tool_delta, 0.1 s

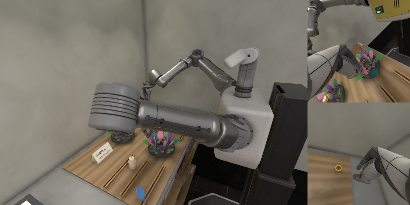R -68 438 1149, 1 100 0, -53 0 85, 7, tips 16 34 135, 16 67 136, 7 48 80, -11 44 71. L -41 469 687, 8 99 7, -69 10 -72, 0, tips 17 -44 134, 18 -60 135, 7 -48 69, -11 -46 62. Base. Camera 641, -1 38 92, 100 3 0

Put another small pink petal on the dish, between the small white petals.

R500500500500500500499t500500500i500500500m500500499r500500500 L506458521501497474501t500494498i501505498m500501501r500500500 B500500500
